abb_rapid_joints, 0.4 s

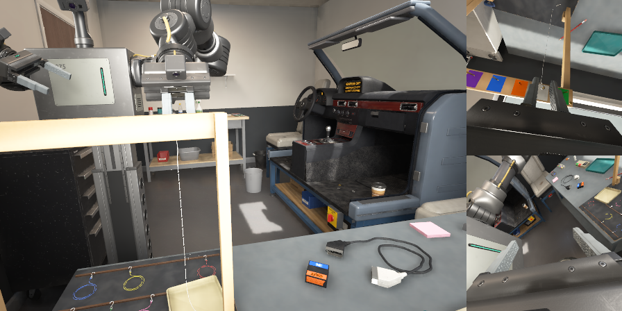R joints 103 39 -79 144 -35 2 -40, 318 2 504, -8 86 -50, 91 -14 -38, 110. L joints 91 39 -73 64 -68 -23 108, 773 396 402, 64 3 -77, -5 100 0, 22. Torso joints 852. Camera 1174 427 452, -96 13 -24, 14 99 -3
T_ROB_R: MoveAbsJ [102.9,39.0,-79.1,143.8,-34.6,2.2,-40.3], vmax, fine, tool0;
T_ROB_R: g_MoveTo 110.0;
T_ROB_L: MoveAbsJ [91.1,39.4,-73.4,63.7,-67.9,-23.3,108.2], vmax, fine, tool0;
T_ROB_L: g_MoveTo 22.1;
Set_torso [851.6];

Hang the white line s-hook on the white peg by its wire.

T_ROB_R: MoveAbsJ [102.9,39.0,-79.1,143.9,-34.6,2.2,-40.3], vmax, fine, tool0;
T_ROB_L: MoveAbsJ [91.2,43.2,-71.3,73.8,-73.2,-25.0,115.0], vmax, fine, tool0;
T_ROB_L: g_MoveTo 60.1;
